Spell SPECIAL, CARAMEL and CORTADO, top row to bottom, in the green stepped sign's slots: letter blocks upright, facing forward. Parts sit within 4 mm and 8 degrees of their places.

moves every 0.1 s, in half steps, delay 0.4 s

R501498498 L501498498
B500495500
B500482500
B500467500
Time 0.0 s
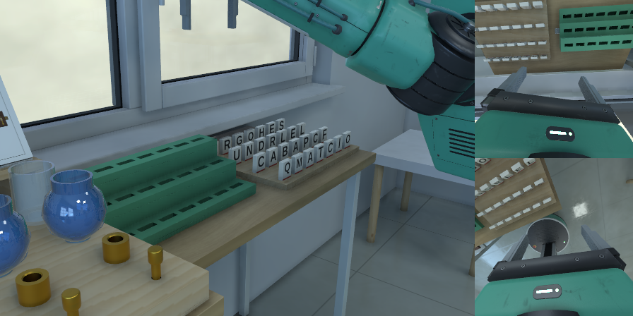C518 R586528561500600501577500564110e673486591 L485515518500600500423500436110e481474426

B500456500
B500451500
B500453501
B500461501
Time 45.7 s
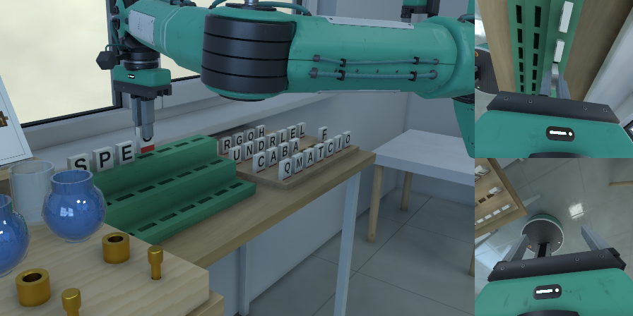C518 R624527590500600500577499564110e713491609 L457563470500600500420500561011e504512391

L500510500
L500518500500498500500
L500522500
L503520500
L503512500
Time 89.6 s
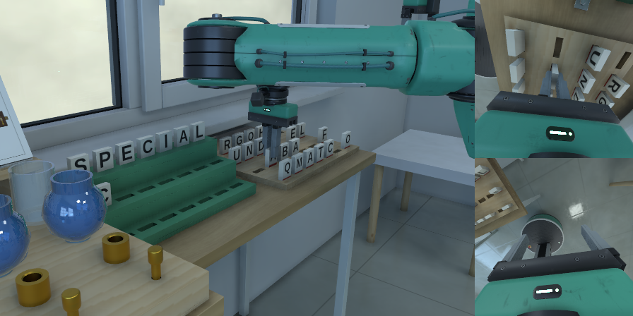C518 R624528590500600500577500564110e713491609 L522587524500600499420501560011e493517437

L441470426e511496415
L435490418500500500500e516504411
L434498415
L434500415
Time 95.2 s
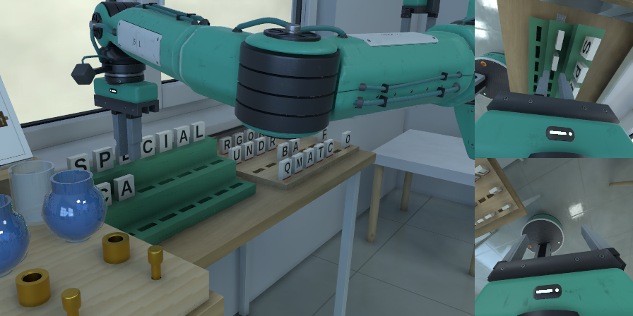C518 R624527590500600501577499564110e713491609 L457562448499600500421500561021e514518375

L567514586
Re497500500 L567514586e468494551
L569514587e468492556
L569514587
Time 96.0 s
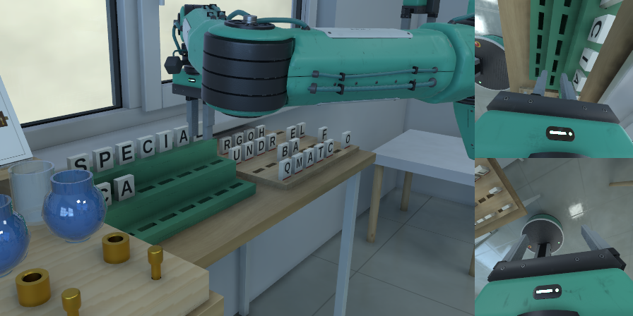C518 R624528590500600501577499564110e713491609 L486566485499600500420500561028e502517394

L529518602e474498607
L514518605e480506609
L497522604e487508607
L481522605e493510606
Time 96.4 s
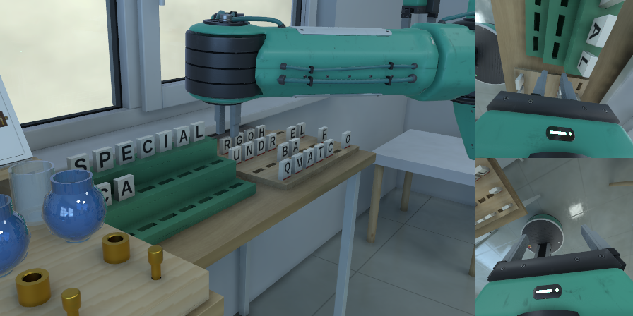C518 R624527590500600501577499564110e713491609 L498571506500600500421500561028e496517414

L473518596e499508598
L472520585e504506589
L478518564
L486514540
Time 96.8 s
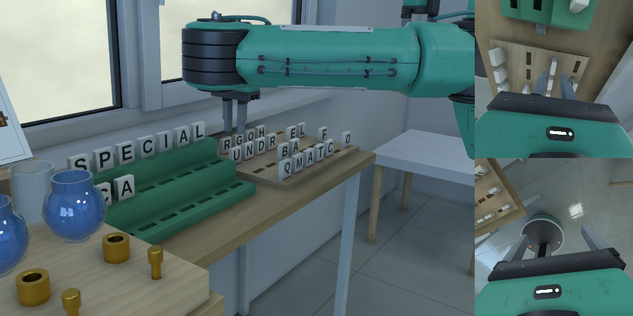C518 R624528590500600501577499564110e713491609 L498576530500600500420500561028e493518437

L491508518
L496502505
hold
hold
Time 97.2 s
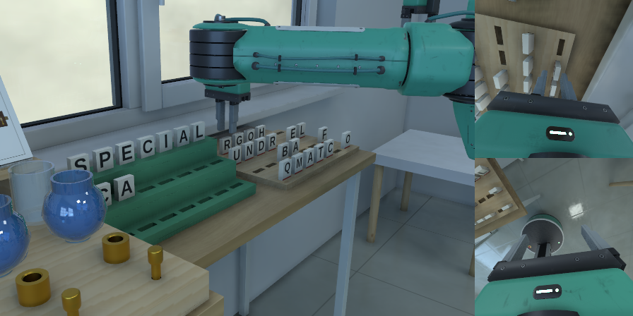C518 R624528590500600500577500564110e713491609 L494580545500600500421500561028e495520452

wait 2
L498498496
hold
L500498497
hold
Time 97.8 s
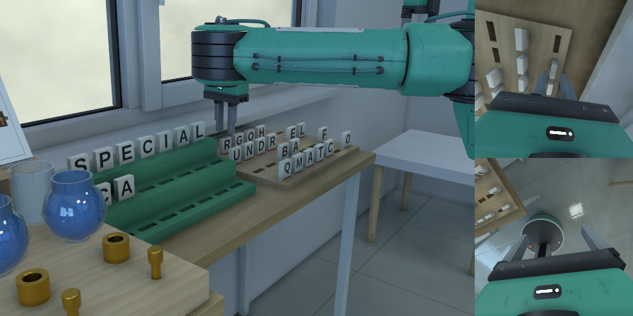C518 R624527590500600500577500564110e713491609 L493581546500600500421500561028e495520453

hold
L501522498
L501546498500498500493
L501542498
L501524498
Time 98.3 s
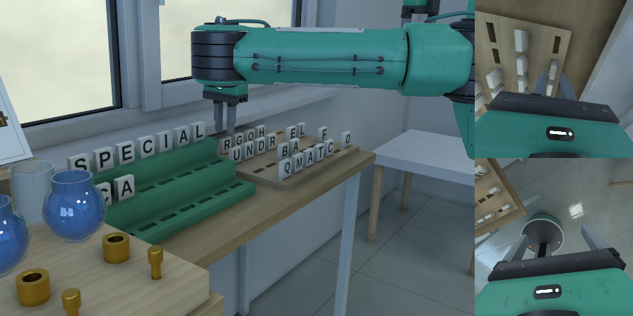C518 R624528590500600500577500564110e713491609 L493581545500600500421500561028e495520453

L503510500
hold
hold
L501496498500500500479
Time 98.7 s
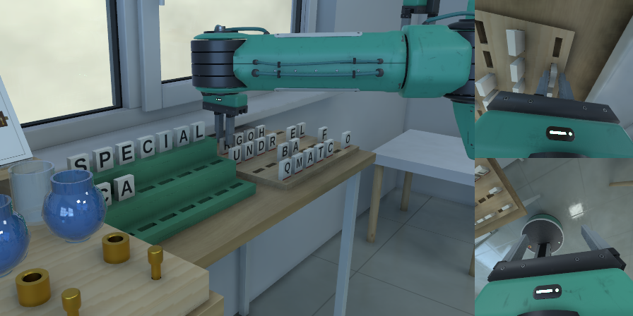C518 R624528590500600500577500564110e713491609 L492589545500600500420500560021e495524453

hold
hold
hold
L500496500
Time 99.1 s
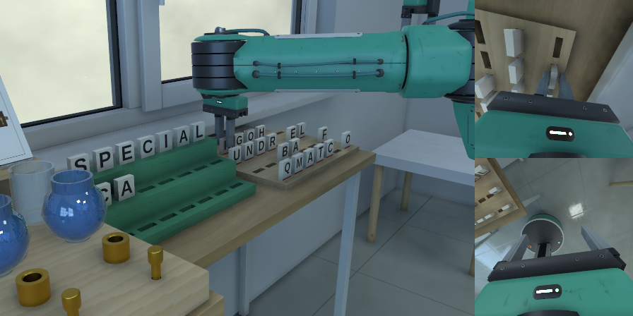C518 R624528590500600500577500564110e713491609 L493589545500600500420500560015e495524453

L500484500
L500466497
L502438491
L506418482e495466483
L516422457e496464463
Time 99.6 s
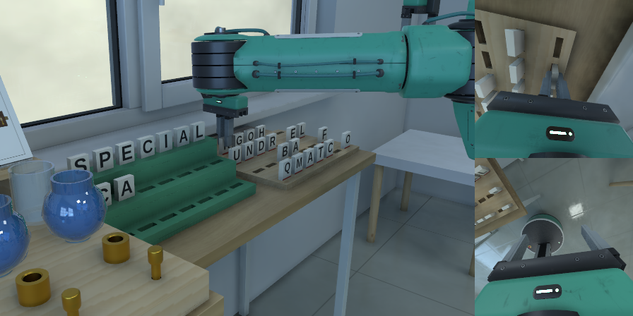C518 R624528590500600500577500564110e713491609 L493588545500600499420500560011e495524453

L524444430e495476435
L529470408e497490414
L529490398
L520498394
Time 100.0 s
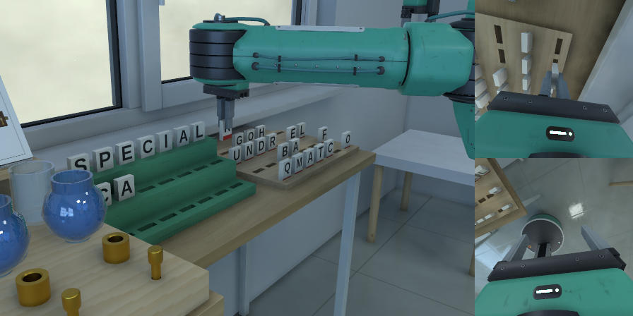C518 R624527590500600500577500564110e713491609 L494573541499600500420499560011e494517448

L507500391
L491502391
L474504393
L461502398
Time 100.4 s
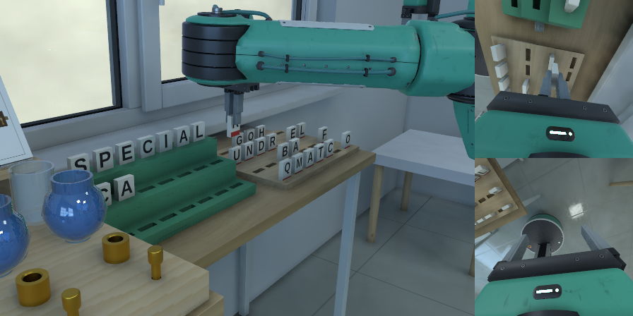C518 R624527590500600500577500564110e713491609 L499569520499600501420499560011e494516427

L451500403
L446500407
L441502410
L437502412
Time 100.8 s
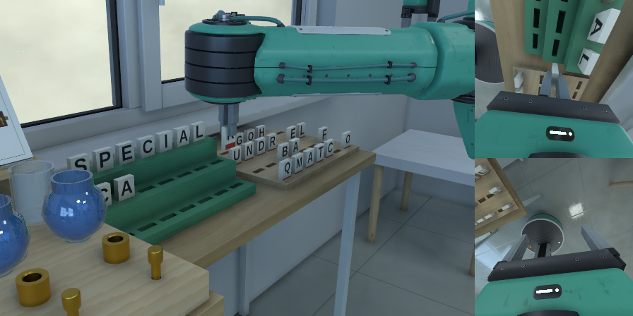C518 R624527590500600500577500564110e713491609 L494570497500600500420500560011e499518404

L436500414
L436498414
L437500415
L444502423
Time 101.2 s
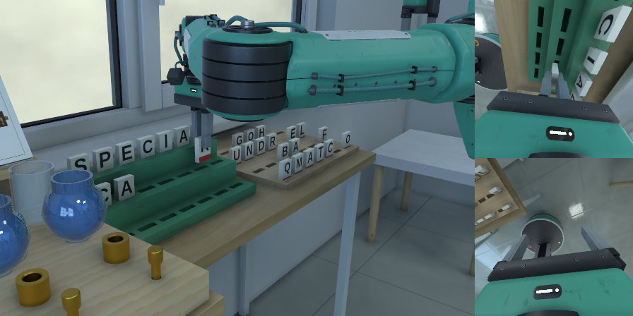C518 R624527590500600500577500564110e713491609 L480571477500600500420500560011e506518388

L452502434
L467504454
L481506472
L493504489
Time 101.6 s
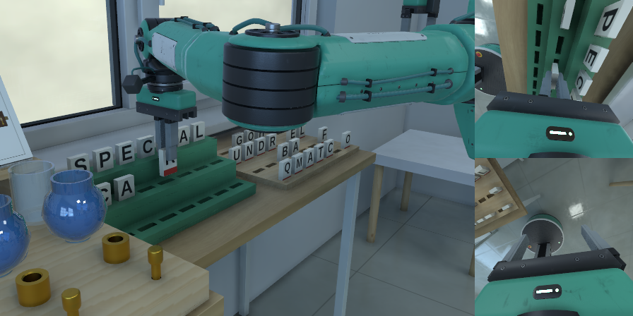C518 R624527590500600500577499564110e713491609 L465571459500600500420500560011e512518378

L500498497
hold
hold
hold
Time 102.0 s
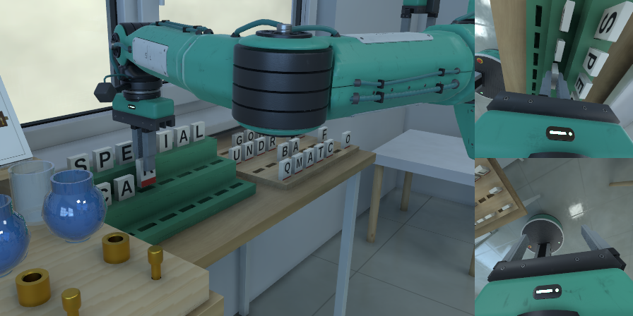C518 R624527590500600500577499564110e713491609 L460573452500600500420500560011e513518376

hold
L504498501
L505498504
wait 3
L503502500
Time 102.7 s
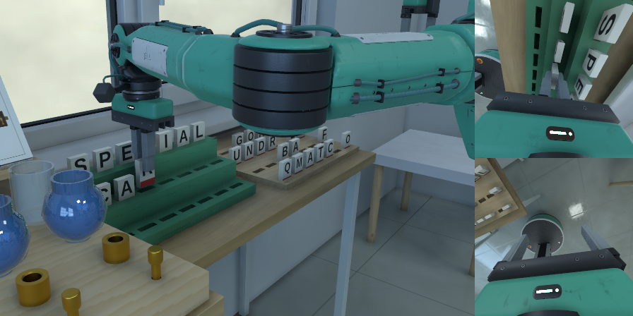C518 R624527590500600500577499564110e713491609 L460573452500600500420500560011e513518376

L502508501500502500500
L500516500
L500522500
L502520501
L503514500
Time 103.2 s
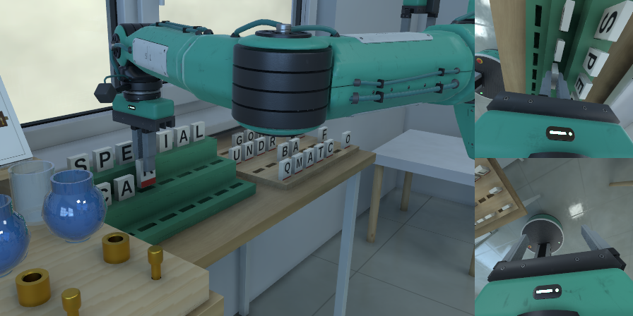C518 R624527590500600501577499564110e713491609 L460573452500600500420500560011e513518376

L503504500
hold
hold
L503500500500500500510
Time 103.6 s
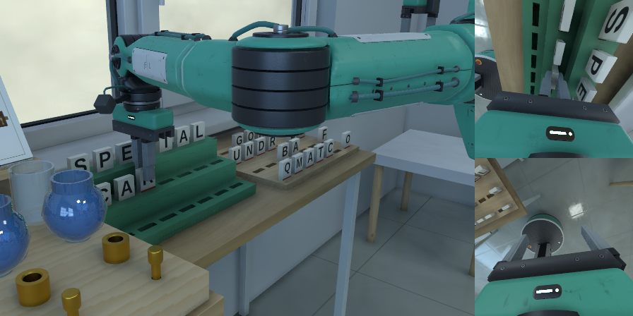C518 R624527590500600501577499564110e713491609 L460578452500600500421500561011e513519376

hold
hold
hold
L503488500
L503474500
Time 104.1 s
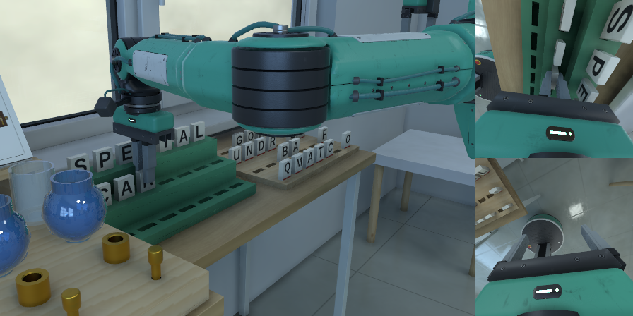C518 R624527590500600500577499564110e713491609 L460578452500600500421500561021e513519376

L505450504
L508424509
L524422524
L541440545
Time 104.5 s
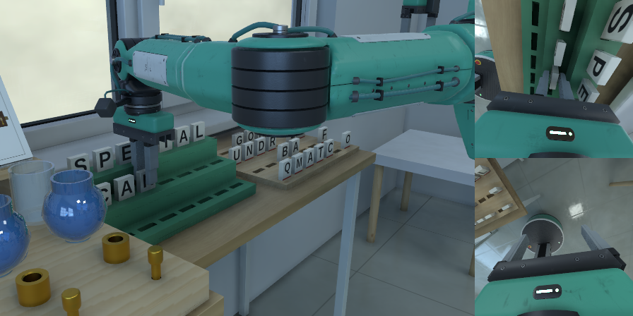C518 R624527590500600500577499564110e713491609 L460577452500600500421500561021e513519376

L555470566500500500507
Re497502500 L565496579e474494536
L570512583
L568514584
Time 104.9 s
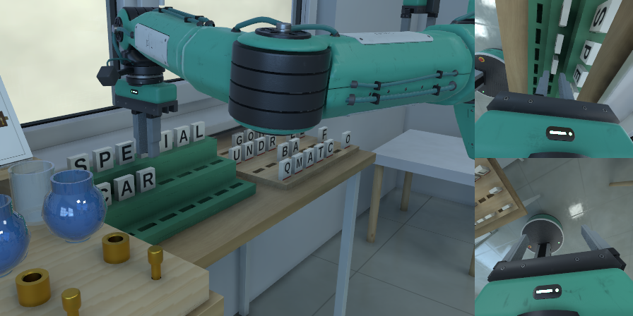C518 R624527590500600501577499564110e713491609 L463563456500600500420500561021e511518379

L571518584
L571516584
L571518584
L571518584e469496575
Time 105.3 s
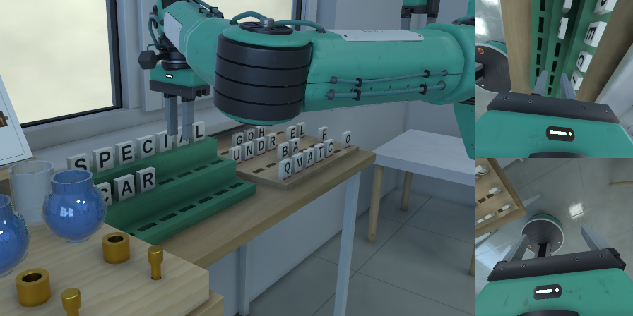C518 R624527590500600500577499564110e713491609 L478563473499600500420500561028e506517387

L570516583e470494583
L570516583e472500587
L570516586e475504590
L568516584e479504598
